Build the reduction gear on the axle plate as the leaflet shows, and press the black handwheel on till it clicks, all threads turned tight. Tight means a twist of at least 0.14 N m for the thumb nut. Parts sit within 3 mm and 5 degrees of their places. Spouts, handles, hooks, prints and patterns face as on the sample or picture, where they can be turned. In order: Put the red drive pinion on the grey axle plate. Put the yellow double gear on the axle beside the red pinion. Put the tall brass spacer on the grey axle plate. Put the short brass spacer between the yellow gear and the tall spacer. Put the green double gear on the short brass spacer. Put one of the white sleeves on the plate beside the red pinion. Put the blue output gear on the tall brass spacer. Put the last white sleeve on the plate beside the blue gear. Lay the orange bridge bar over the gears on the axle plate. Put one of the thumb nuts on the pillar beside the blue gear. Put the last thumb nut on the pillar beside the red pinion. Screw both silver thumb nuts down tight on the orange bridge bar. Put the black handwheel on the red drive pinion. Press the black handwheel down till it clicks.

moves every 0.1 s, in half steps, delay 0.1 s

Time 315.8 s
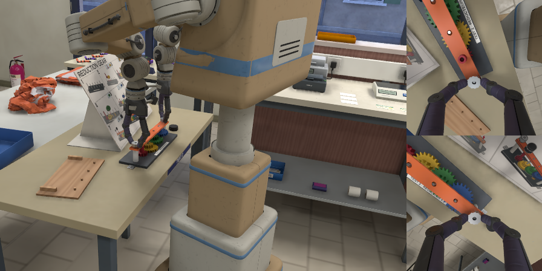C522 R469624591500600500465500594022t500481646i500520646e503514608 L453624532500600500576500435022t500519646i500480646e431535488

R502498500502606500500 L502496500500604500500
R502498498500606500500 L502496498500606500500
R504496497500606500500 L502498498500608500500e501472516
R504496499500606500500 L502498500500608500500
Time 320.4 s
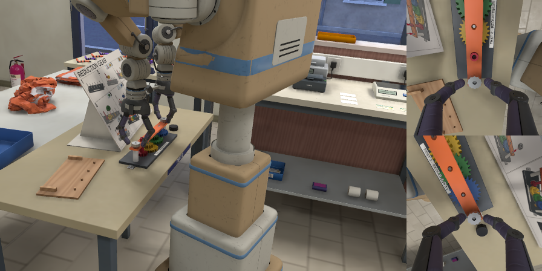C522 R469624591500600500427500568033t500475646i500525646e512534612 L453624532500600500597500476036t500527646i500474646e434514499

R502496498500412500500e492480501 L502498498500412500500
R502496498500392500500 L502498498502390500500
R502496498500388500500 L502498498502388500500
R502498498500388500500e489474498 L500496498500388500500
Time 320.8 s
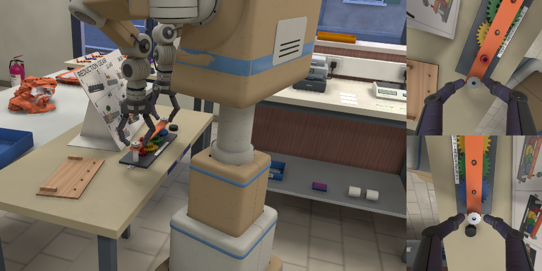C522 R469624591500600500402500521034t500474646i500525646e511531612 L453624532500600500596500529035t500527646i500474646e433518497

R502498500500386500500 L500496498500384500500
R502496500500384500500 L502498498500384502500
R504496497500384500500 L502500498500386502500
R502496498500386500500 L502498498500386500500
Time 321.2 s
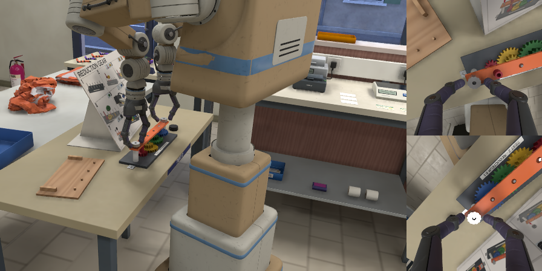C522 R469624591500600500418500443034t500474646i500525646e509526612 L453624532500600500544500590035t500527646i500474646e431524493

R502498498500388498500e486472490 L504498497500386500500
R502496498500384500500 L502498498500384500500
R502496498500392500500 L502498498500392500500e502510498
R502496500500434500500 L502496498500434500500
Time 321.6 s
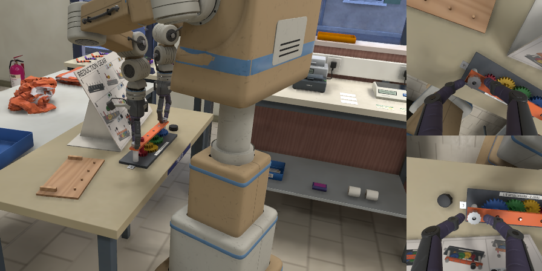C522 R469624591500600500488500401034t500474646i500525646e507520611 L453624532500600500462500592035t500527646i500475646e431530490

R502496500500474500500
hold
R502498498t500506500i500495500 L502498498t500495500i500504500
hold
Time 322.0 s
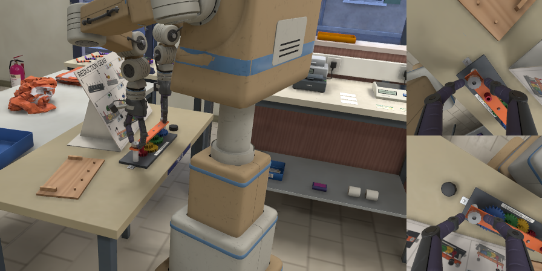C522 R469624591500600500518500402034t500474646i500525646e506519611 L453624532500600500437500577035t500527646i500475646e431530490

Rt500506500 Lt500495500i500504500
Rt500506500i500495500 Lt500495500i500504500
Rt500501500i500495500 Lt500495500i500504500
Rt500502499i500499500 Lt500500499i500504500
Rt500512495i500485494 Lt500495498i500506498
